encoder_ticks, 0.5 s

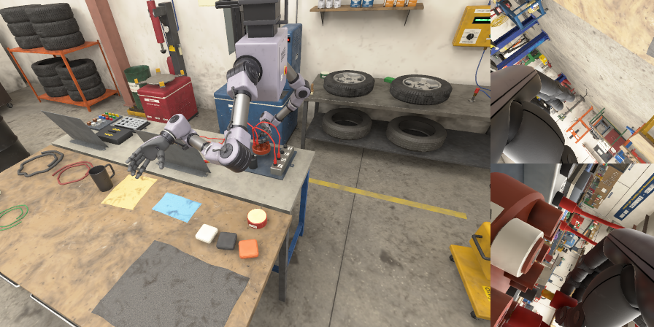R joints -41 18 82 -83 92 -42, 78 -122 143, 49 85 -17, -87 50 3, 12, tips 15 32 124, 21 58 125, 5 59 125, -12 43 56, -28 40 51. L joints -27 62 131 -18 -101 0, 318 585 445, -25 95 -18, -93 -19 30, 96, tips 15 12 123, 26 -105 124, 5 -106 125, -16 -106 122, -40 -102 103. Torso joints 693. Base. Camera -267 1183 1019, 26 -75 -61, -96 -27 -8
1579,2249,2984,1107,3095,1569,12,15,32,124,21,58,125,5,59,125,-12,43,56,-28,40,51,1742,2752,3537,1845,901,2045,96,15,12,123,26,-105,124,5,-106,125,-16,-106,122,-40,-102,103,693,0,0,2048

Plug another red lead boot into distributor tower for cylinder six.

1577,2249,2986,1105,3092,1569,0,17,54,116,20,44,120,5,49,121,-12,42,56,-27,40,51,1742,2752,3537,1845,900,2044,96,15,12,123,26,-105,124,5,-106,125,-16,-106,122,-40,-102,103,693,0,0,2048
